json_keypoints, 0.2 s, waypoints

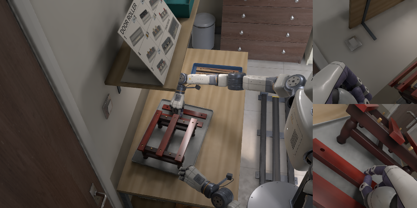R 639 -385 9, 5 15 -99, 30 94 15, 0, tips 32 78 94, 29 111 121, 5 40 64, -10 38 59, -22 37 55. L 608 122 222, 58 -47 -67, -52 42 -74, 0, tips 21 -44 81, 18 -48 124, 6 -44 74, -10 -40 66, -22 -38 59. Base. Camera 561 825 1504, 11 -65 -75, -99 -5 -10
{"right": {"points": [632.9, -403.1, 127.1, 635.6, -394.8, 7.0, 641.5, -376.0, 10.1], "thumb": [32.4, 78.3, 94.2], "index": [29.0, 110.9, 121.3], "middle": [5.4, 40.3, 64.2], "ring": [-9.5, 37.5, 58.7], "little": [-21.9, 37.1, 54.6]}, "left": {"points": [538.8, 178.2, 302.4, 602.6, 126.4, 214.4, 613.1, 117.9, 229.2], "thumb": [21.2, -43.9, 80.5], "index": [17.6, -47.7, 124.4], "middle": [6.2, -43.7, 74.2], "ring": [-10.0, -40.2, 66.1], "little": [-21.8, -38.4, 59.4]}, "base": [0.0, 0.0, 0.000]}

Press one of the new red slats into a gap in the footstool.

{"right": {"points": [631.5, -403.4, 136.2, 634.3, -396.5, 16.1, 640.2, -377.7, 18.9], "thumb": [33.2, 78.3, 94.5], "index": [29.2, 109.9, 121.5], "middle": [5.4, 40.3, 64.1], "ring": [-9.6, 37.6, 59.2], "little": [-22.2, 37.2, 54.6]}, "left": {"points": [538.6, 178.2, 302.4, 602.4, 126.3, 214.5, 612.9, 117.9, 229.3], "thumb": [21.2, -44.6, 80.4], "middle": [5.7, -43.3, 74.1], "ring": [-10.0, -40.2, 66.0], "little": [-22.3, -38.1, 60.2]}}
